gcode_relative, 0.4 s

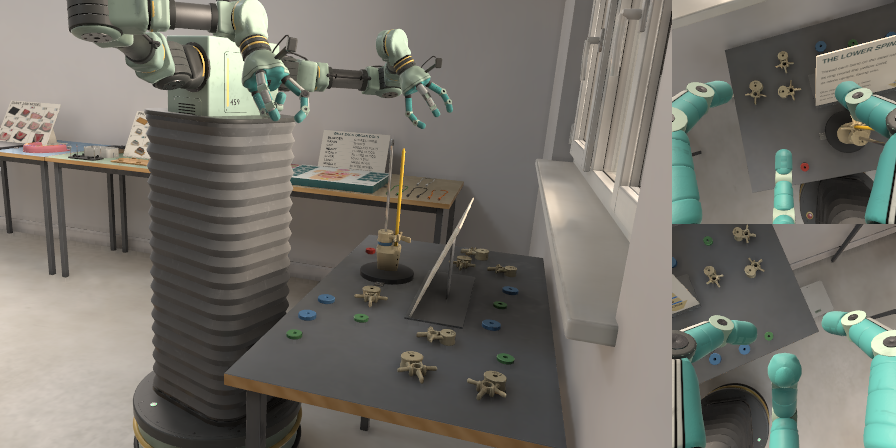R 525 -324 437, 58 -14 -80, -48 -85 -20, 50, tips 0 -34 139, 39 22 147, 18 -10 95. L 524 329 436, 58 14 -80, 49 -85 20, 89, tips 0 56 146, 49 -29 147, -39 -23 147. Base. Camera 1250 -1149 523, -56 79 -25, 81 59 5

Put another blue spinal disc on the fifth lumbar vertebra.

T1 G91 G1 X0.4 Y-0.2 Z-0.2
T2 G91 G1 X0.4 Y-0.1 Z-0.1 A0.0 B0.0 C0.0 S89.1
M100 (base) 51.7 13.4 -13.6
